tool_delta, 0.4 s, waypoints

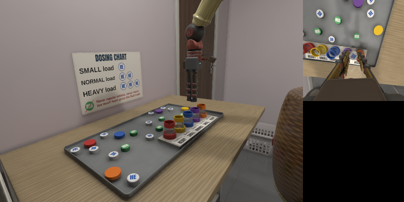R 188 189 757, -1 100 0, 52 0 85, 30. Camera 316, -1 26 97, 100 5 0

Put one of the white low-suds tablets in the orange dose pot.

R469532509499499500495
